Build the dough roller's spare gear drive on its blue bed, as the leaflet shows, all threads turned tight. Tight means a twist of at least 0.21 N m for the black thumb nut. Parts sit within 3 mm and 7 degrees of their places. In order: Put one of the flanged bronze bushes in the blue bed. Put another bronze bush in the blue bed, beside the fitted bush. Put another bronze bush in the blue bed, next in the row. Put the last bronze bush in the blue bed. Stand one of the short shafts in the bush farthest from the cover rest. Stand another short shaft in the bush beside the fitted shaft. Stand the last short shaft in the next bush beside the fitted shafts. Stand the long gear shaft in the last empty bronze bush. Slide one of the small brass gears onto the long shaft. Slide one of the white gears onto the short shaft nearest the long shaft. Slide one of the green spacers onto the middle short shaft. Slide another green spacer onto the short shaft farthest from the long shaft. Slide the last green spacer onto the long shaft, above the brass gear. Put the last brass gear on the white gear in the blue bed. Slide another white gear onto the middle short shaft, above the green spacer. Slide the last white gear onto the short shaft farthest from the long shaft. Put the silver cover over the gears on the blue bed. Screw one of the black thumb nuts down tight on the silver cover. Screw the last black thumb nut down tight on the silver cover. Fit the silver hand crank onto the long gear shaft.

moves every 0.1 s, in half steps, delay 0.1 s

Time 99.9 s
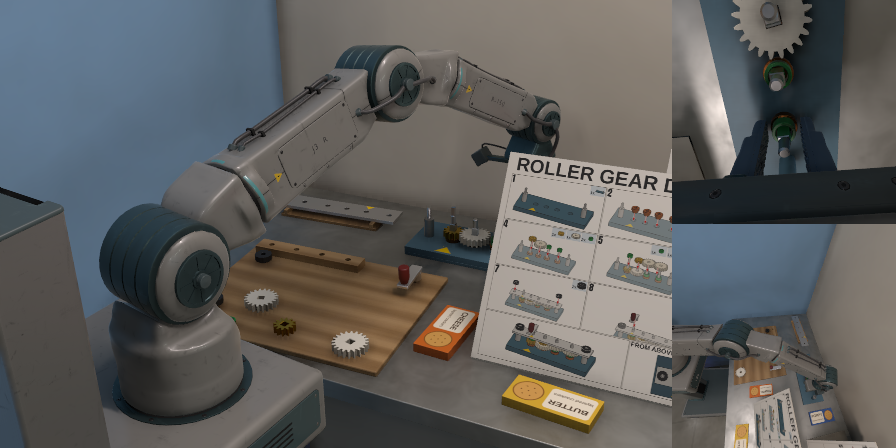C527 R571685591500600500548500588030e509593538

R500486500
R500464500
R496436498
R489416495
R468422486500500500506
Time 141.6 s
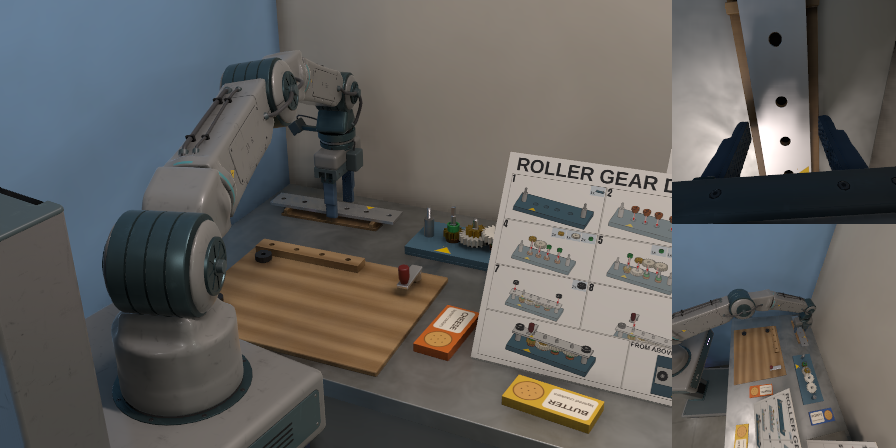C527 R493689644499600501543499590063e468604564

hold
R500500500500500500472
hold
hold
hold
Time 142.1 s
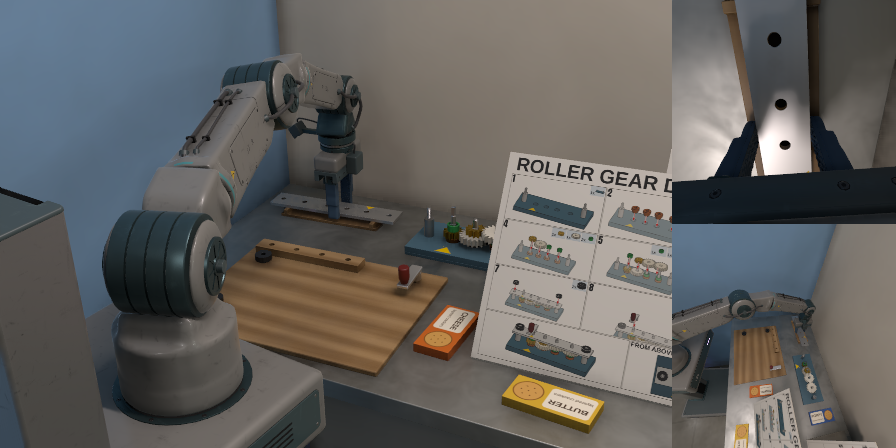C527 R493689644499600501543499590048e468604564

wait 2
R502478499
R502452499
R502420499500498500500
R504408492500490500500
R517418476500466500500
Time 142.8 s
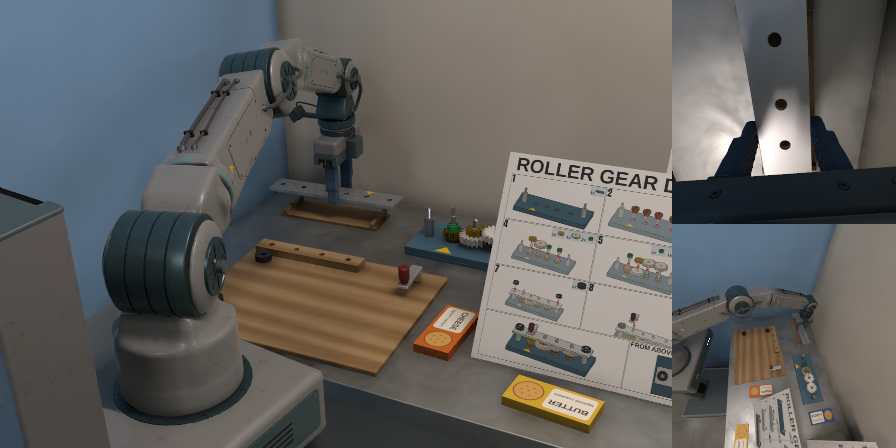C527 R493676644499600501541499591048e467596562

R532442455500440500500
R543466443500424500500
R545478439500420500500
R545486439500420500500
R544488442500420500500
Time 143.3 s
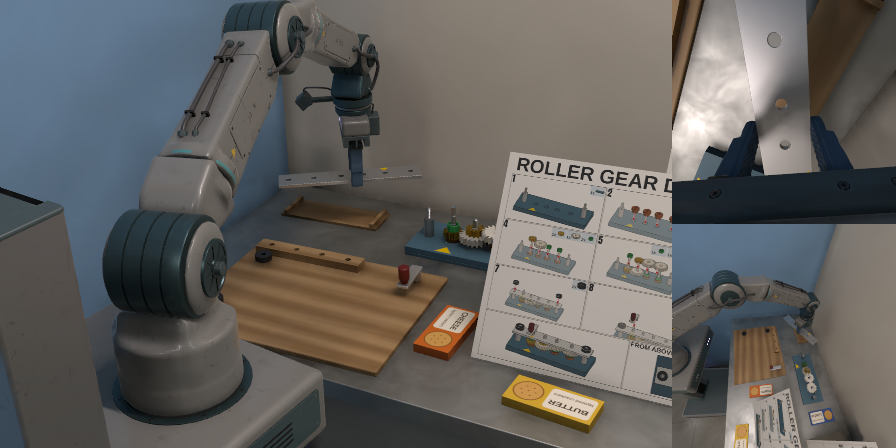C527 R503667631500600502480498598048e473578553

R547490445498420501500
R546490448497418500500
R550490450500418500500
R551488451500418500500
R555490453500420500500
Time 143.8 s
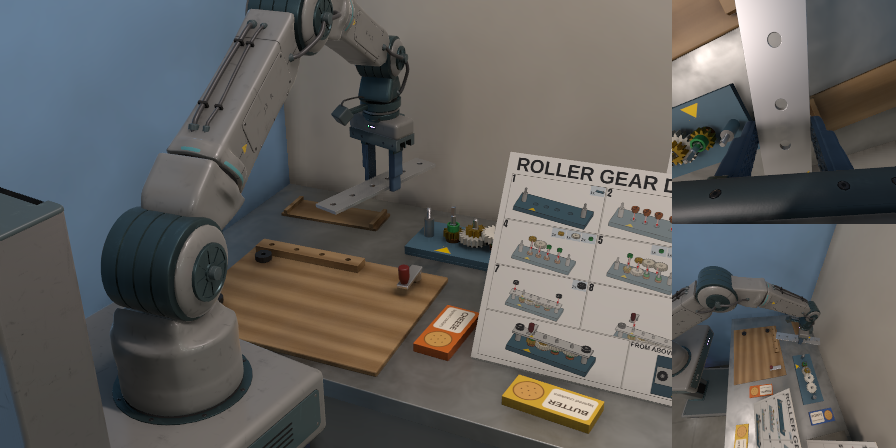C527 R515665617499600501420499561048e484570543

R554490459500420500500
R557492462500420500500
R561490464500420500500
R564490466500420500500
R565490471500420500500
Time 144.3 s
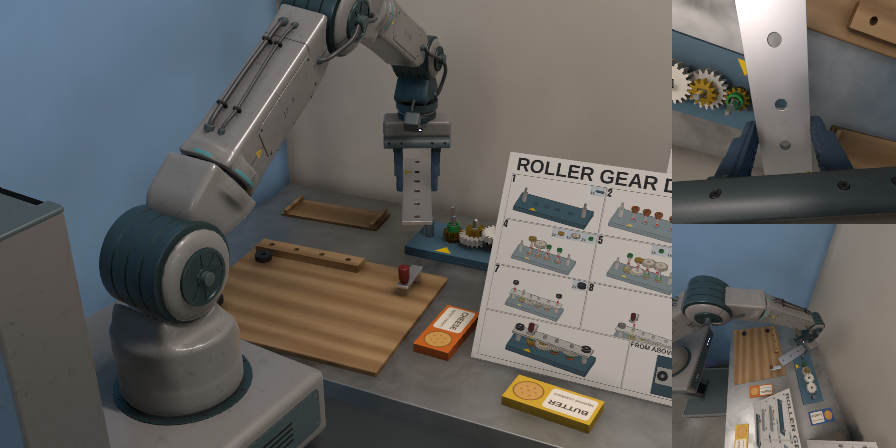C527 R530663608499600501400499494048e496569535

R567492474500418497500
R570492477500418497500
R570492477500420500500
R570498477500422500500
R564514479502428499500
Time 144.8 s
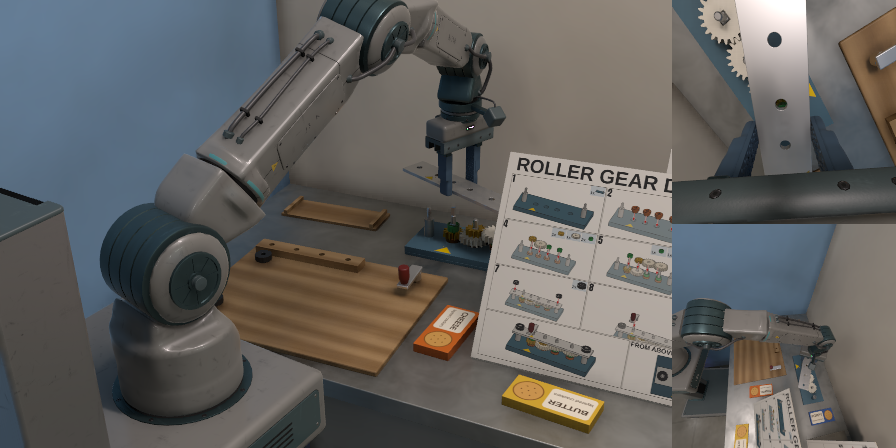C527 R548661602499600501428500430048e507574529

R552530483502438499500
R530538491500462500500
R510540497
R500526500
hold
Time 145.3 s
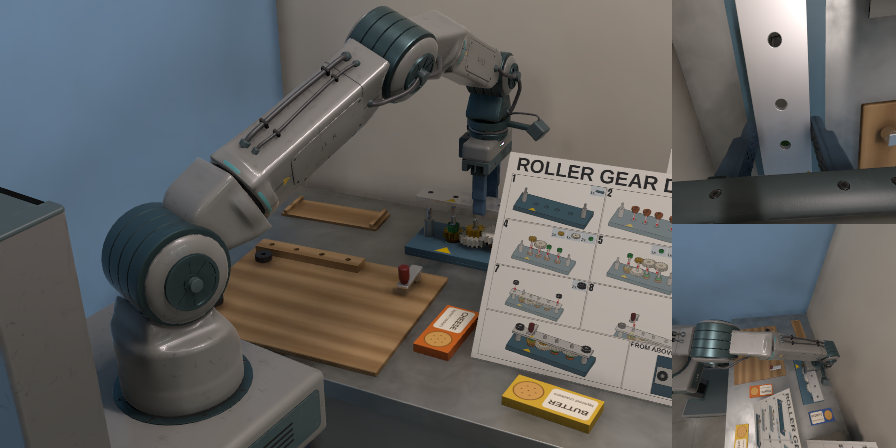C527 R555670600499600501451501413048e513581528

hold
hold
hold
R498502501499500498500
R497506502
R497512502500498497500
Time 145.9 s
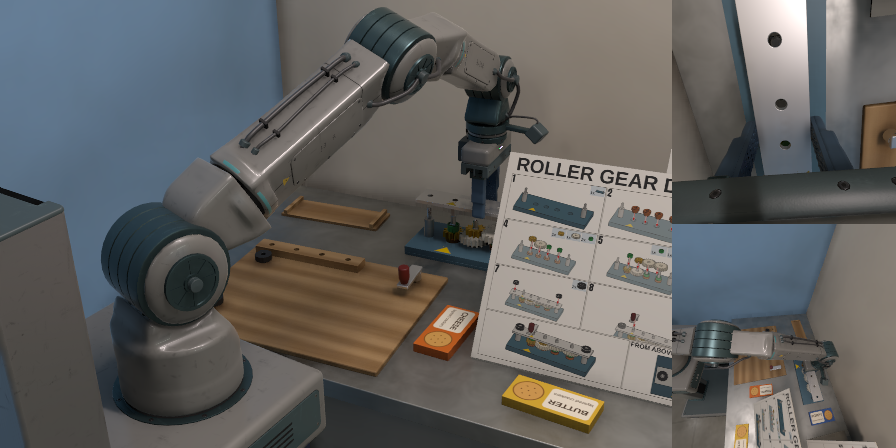C527 R555670600500600501451501413048e512581529

R498514501
R502514499
R500514500
R500516500
R499516498
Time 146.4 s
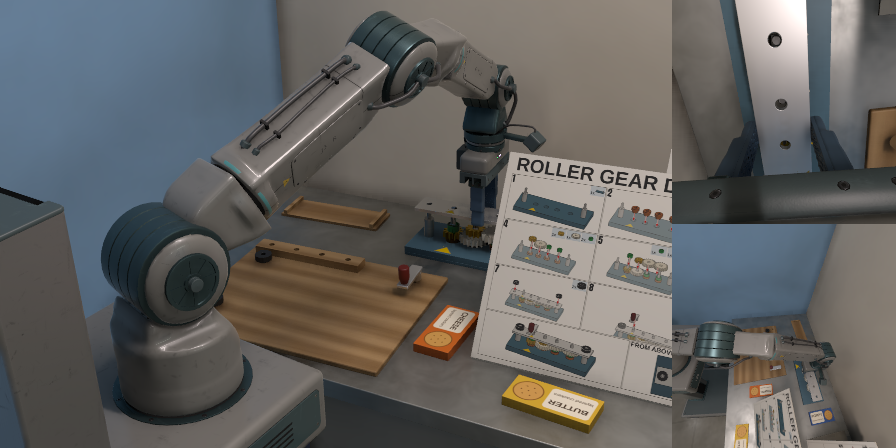C527 R554675600500600501452501412048e513583529

R499516498
R500516500
R500516500
R500516500
R500510500
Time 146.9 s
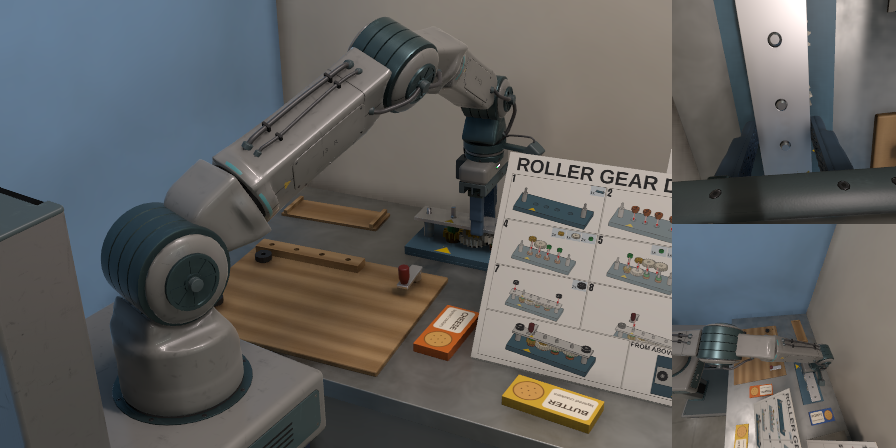C527 R554679600500600501452501412048e514585530

hold
hold
R500502500500500500510
R500502500500500500508
hold
hold
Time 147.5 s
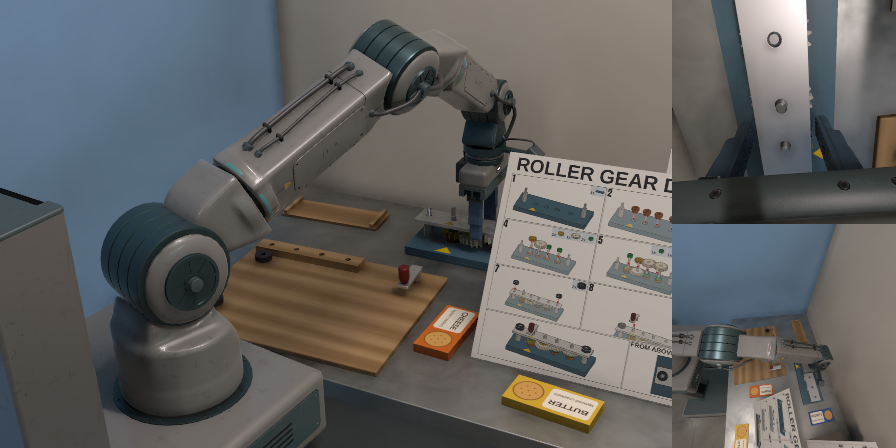C527 R554680600500600501452501412056e514586530

R500486500e504496495
R500464500
R493440497
R478426493
R455436488
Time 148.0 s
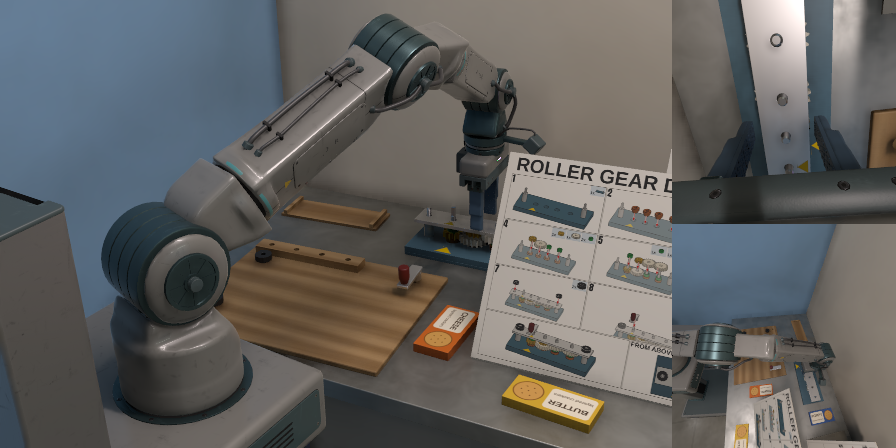C527 R554672600500600501452501412056e512579528

R431462478
R410490471500500500488
R402504469
R398510467
R394512465498502501500
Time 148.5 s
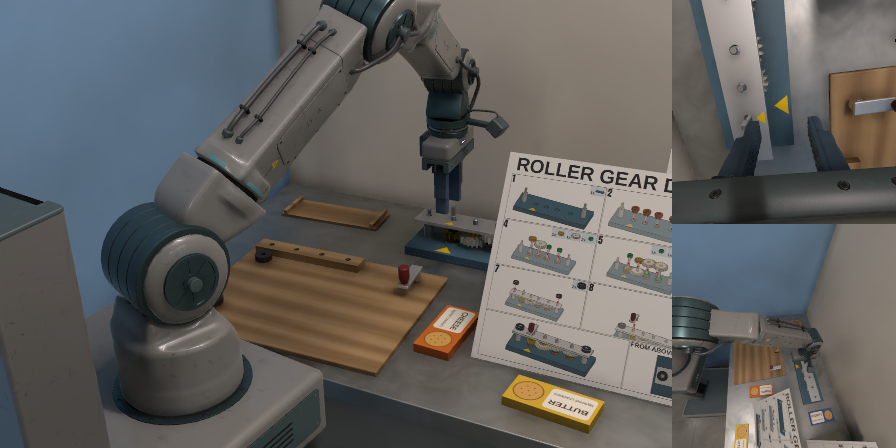C527 R534666594501600502452502412044e503562522

R390512466
R388514464
R388514464
R388514464
R388512464
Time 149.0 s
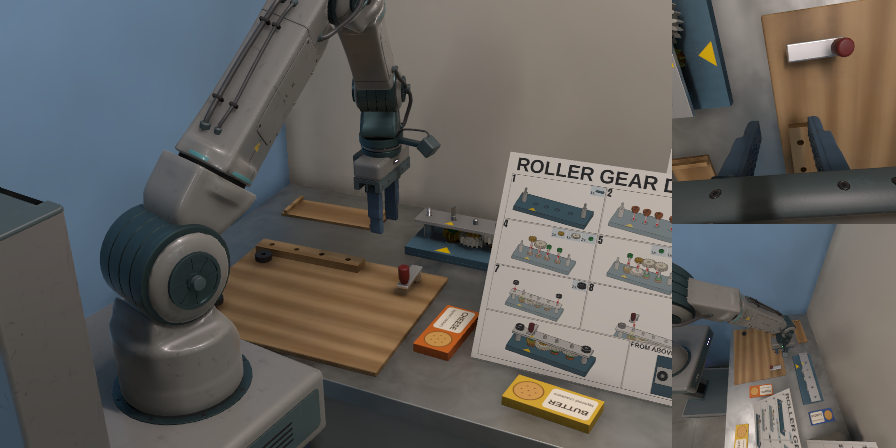C527 R506669585501600501451501413044e491551520

R388514464
R390514466
R390514466498502501500
R388514464
R388514464
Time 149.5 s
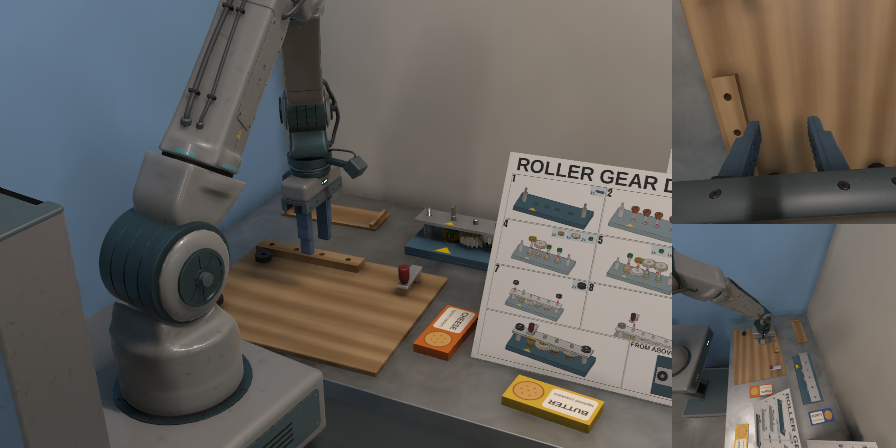C527 R478673576501600501450501413044e477545521

R390514466
R394514468
R401516467
R408520470
R424526476
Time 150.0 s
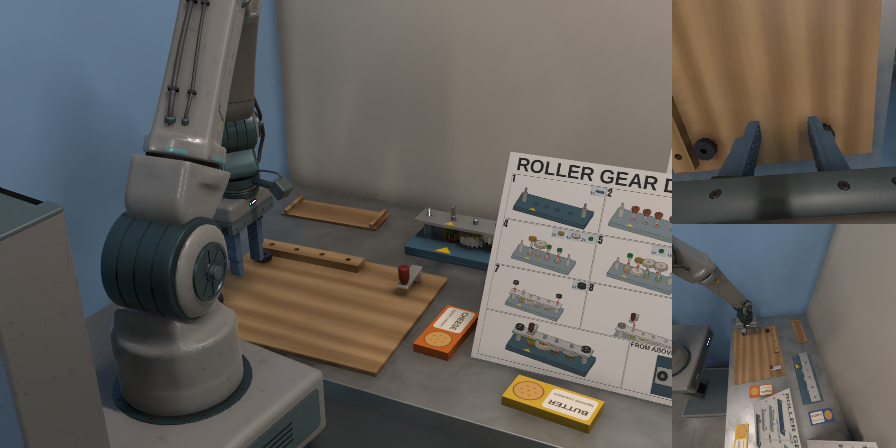C527 R451677567501600500450501413044e462543525

R448530483
R473524490
R489512495
hold
hold
